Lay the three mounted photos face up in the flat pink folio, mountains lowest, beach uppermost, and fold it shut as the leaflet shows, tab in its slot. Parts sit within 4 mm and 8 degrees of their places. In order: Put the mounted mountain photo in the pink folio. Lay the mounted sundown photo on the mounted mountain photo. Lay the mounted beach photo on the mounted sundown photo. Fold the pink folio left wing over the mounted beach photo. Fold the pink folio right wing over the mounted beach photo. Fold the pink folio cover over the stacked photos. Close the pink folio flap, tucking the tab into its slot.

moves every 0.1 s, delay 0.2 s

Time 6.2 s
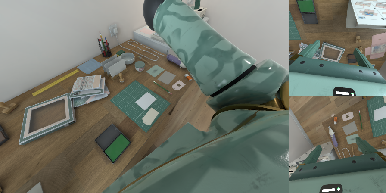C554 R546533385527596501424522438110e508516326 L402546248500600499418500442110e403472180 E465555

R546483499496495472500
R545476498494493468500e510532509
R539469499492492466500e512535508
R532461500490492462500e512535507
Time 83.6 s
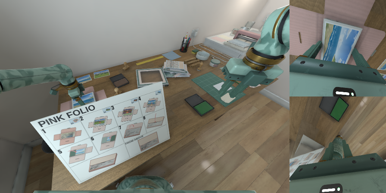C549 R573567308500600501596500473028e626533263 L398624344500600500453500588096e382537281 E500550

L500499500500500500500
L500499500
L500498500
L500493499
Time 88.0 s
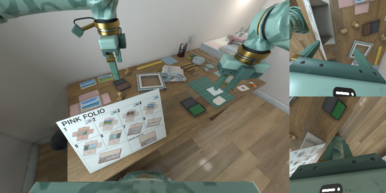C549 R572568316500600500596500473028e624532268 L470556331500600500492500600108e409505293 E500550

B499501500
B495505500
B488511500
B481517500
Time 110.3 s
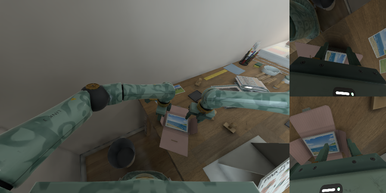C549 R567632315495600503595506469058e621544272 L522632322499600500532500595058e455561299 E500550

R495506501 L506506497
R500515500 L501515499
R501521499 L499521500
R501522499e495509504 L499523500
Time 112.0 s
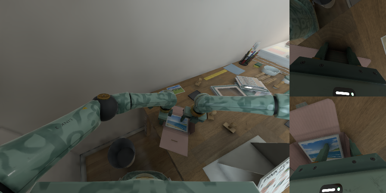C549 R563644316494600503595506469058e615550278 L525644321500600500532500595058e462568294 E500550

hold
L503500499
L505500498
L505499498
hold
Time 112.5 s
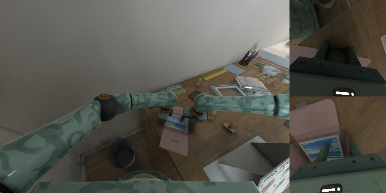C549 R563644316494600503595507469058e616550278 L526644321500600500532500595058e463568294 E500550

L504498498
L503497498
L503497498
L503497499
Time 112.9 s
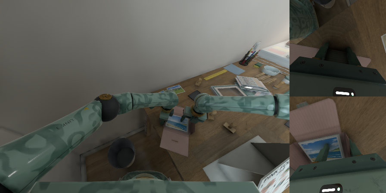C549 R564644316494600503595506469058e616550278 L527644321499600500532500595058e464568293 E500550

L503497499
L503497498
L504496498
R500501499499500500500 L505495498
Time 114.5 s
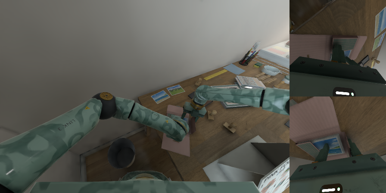C549 R563643317484595474594507468058e610551283 L537641309515587546528451583000e462566295 E500550

R497501501502502505500
R494500502
R493500502
R494499502
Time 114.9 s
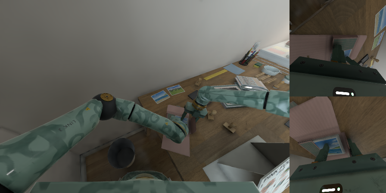C549 R563643317478595476593513466059e612552281 L537641309516586548528450582000e462567294 E500550

R495498501
R495497500
R495497501
R495497501
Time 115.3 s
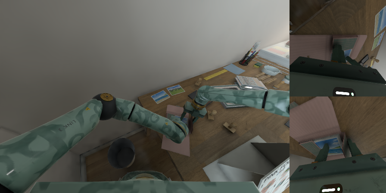C549 R563643317479595476593512466059e611552281 L537641309516587548528450582000e462567294 E500550

R494496501
R494496501
R494497501
R495497501500500501500
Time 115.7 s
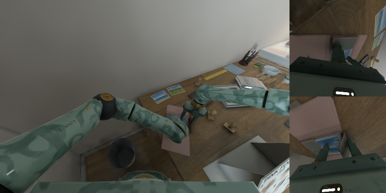C549 R562641318479595476593512466059e612552281 L537641309516587548528450582000e462567294 E500550

R494496501498500501500
R493495502496499500500
R492495503493498500500
R490495504491498499500
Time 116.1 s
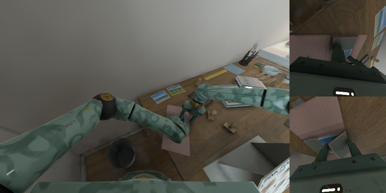C549 R560641318478594475593512465058e611551282 L537641309516587548528450582000e462567294 E500550

R487496505490498499500
R484498505490498499500
R483502505492498499500
R484505505495498498500
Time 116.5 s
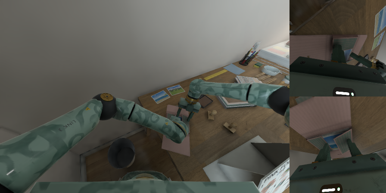C549 R556639319480591462594507467058e603552289 L537641309516587548528450582000e462567294 E500550

R490507503
R497507501499500499500
R500504500500500500500 L500498499
R500502500 L499494495498500500500
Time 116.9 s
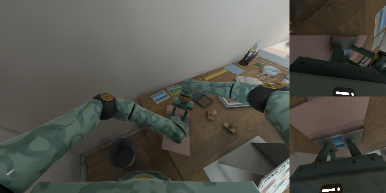C549 R549641321483587454595502469058e593556294 L537641309516587547528450582000e463567294 E500550

L496490485494499502500
R500501500500500500512 L493489472489500504500
L489492458483500506500
L486496449479500507500
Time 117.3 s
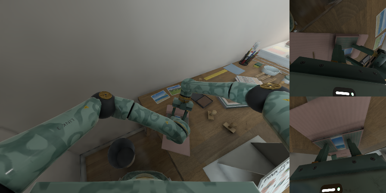C549 R549642321484587454595501469058e592556294 L536639306515589544528454584000e462566295 E500550

L485498445478500507500e499497501
L486498447479500507500
L489498460484500506500
L493499474489500504500
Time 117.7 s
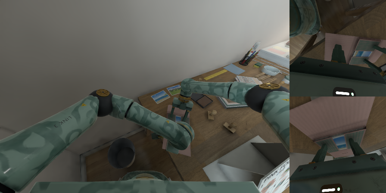C549 R549642321484587453595501469070e592557294 L530637282505599514532485594000e461564296 E500550

L497499486494500502500
hold
hold
hold
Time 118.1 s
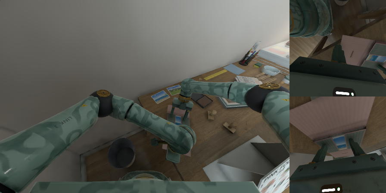C549 R549642321484587453595501469070e592557294 L527636272500600501532499595000e461565296 E500550

L505509497499497501500
L510518495499494501500
L508518496500495501500
L502515499
L500511500
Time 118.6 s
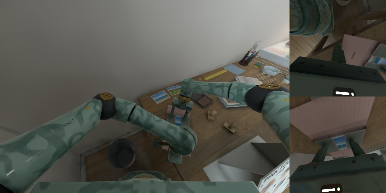C549 R549642321484587453595501469070e592557294 L529640271499600499528501596000e464567294 E500550

L500507501
hold
hold
L501503502
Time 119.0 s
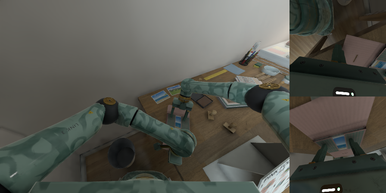C549 R549642322484587454595501469070e592557294 L530645271499600500526501597000e465570292 E500550

L501502504
L502501506
L502500507
L501497505
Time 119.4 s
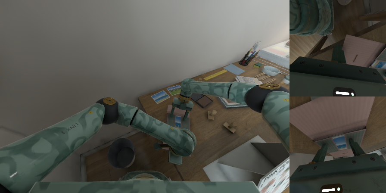C549 R549642322484587454595501469070e592557295 L530645272499600499526501597000e465570292 E500550

L501492503
L501485503501500499500
L501480504503500499500
L502475507505500499500
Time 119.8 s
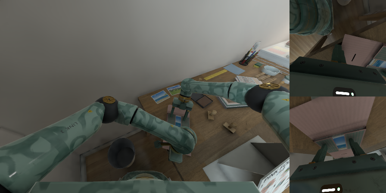C549 R549642322484587454595501469070e592557294 L530643273499600499526501597000e465569292 E500550

L503473510507500498500
L504472515510500497500
L505472519512500496500
L507476524515500496500
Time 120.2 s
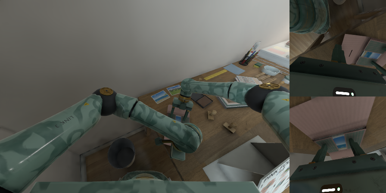C549 R549642322484587454595501469070e592557294 L531632276501600507526493596000e465562295 E500550

L508482528517500496500
L508492531518500495500
L508503533518500495500e502506498
L507517528517500496500e499525494
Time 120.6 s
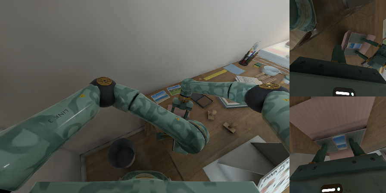C549 R549642322484587454595501469070e592557295 L534622287507595530525469592000e466553298 E500550

L505527519516500496500e497540488
L503530512514500496500e495544485
Re500498501 L501529508512500497500e494542483
L500524505508500498500e493534484
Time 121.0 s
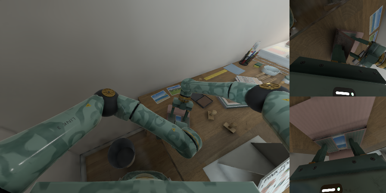C549 R549642321484587454595501469070e592556294 L537631297513585552522447582000e466562295 E500550

L499518501e494524488
L499515500e497514492
L500513501e500507495
L500507501
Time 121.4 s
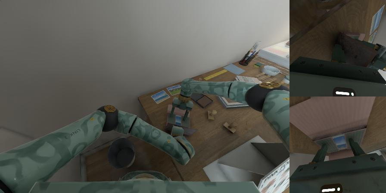C549 R549641322484587454595501469070e592556295 L538640299515579559521439576000e463577288 E500550

hold
hold
R500502499
R500503499
hold
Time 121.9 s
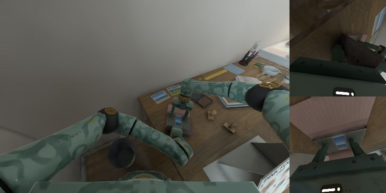C549 R549642322484587454595501469070e592556295 L538643299516579559521439576000e463579287 E500550

R500503499500500501509
hold
R500503499
hold
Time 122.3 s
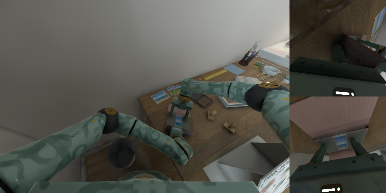C549 R549642322483587454595501469079e591556295 L538643299516579559521439576000e463579287 E500550

R500502499
hold
hold
R500503498500499500500
R500505498500499499500
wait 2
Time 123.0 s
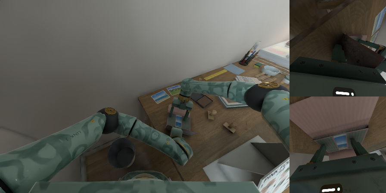C549 R549642322484587453595501469079e591556295 L538643299516579559521439576000e463579287 E500550

hold
R500505499500499499509
hold
R499506498 L500501501
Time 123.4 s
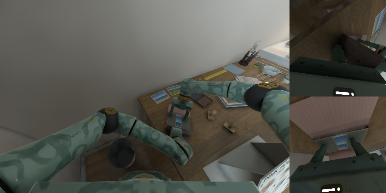C549 R549642322484587453595501469079e591556295 L538643299516579559521439576000e463579287 E500550

R499504498500500500500
R499502498
hold
hold
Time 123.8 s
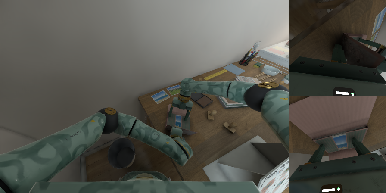C549 R549642322485587454595500469087e591556295 L538643299516579559521439576000e463579287 E500550

L502501503500501501500
L503500506
L503498506
L503496507
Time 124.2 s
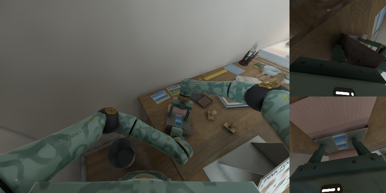C549 R549642322485587454595500469088e591556295 L538643300516579559522439576000e464578287 E500550

L503496506499501500500
L503495506498501500500
L502496507498500500500
R499502498 L502498508498500500500
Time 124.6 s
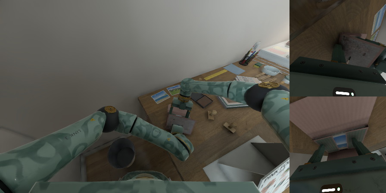C549 R549642322485587454595500470088e591556295 L539642302516580558522440577000e464577288 E500550

L502499508
L502499508499500501500
L502500507
L502502507500499500500
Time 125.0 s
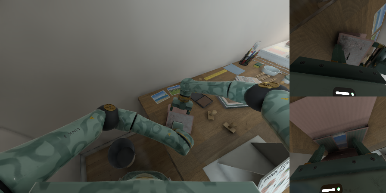C549 R549642322485587454595500469088e591556295 L540641305515582555523443579000e464576289 E500550

L501503506
L501503506499500500500
L501501507497500501500
L502497509495500501500
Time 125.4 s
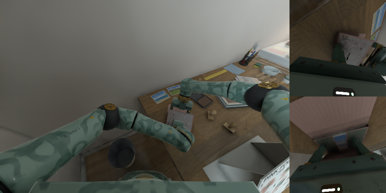C549 R549642322485587454595501469088e591556295 L540641307515582555523443579000e464575289 E500550

L503494512493500502500
R499501499 L503492510492500502500
R500497505500498500500 L502494507
R499492512501497500484
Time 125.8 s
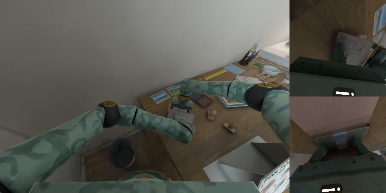C549 R549641322485587454595500469088e591556295 L541639309513587548524450583000e464573290 E500550

R492493515500498497500
R485497514499499494500
R482500511498500493500
R483502508498500493500
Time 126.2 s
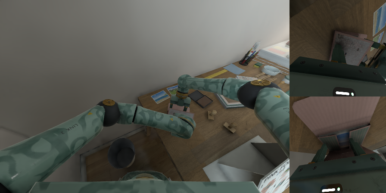C549 R546639327489588453596498472072e586555297 L541638311512588545525453585000e465572291 E500550

R490502503e484507502
hold
hold
hold
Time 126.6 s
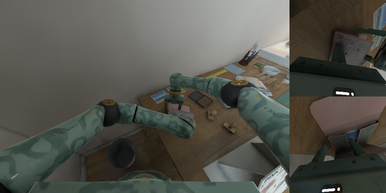C549 R541640330495587451596490472072e574558300 L541638310512588545525453585000e465572291 E500550

hold
R500503504
R501506507
R501506504e492511499
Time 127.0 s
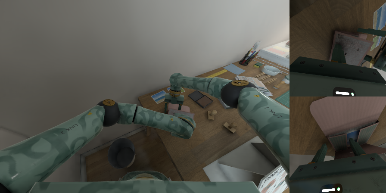C549 R541640330495587451596490473072e575558300 L541638311512588545525453585000e465572291 E500550

R500505502e496509498
R501503500500501500500e498505499
R500500500500501500482
hold
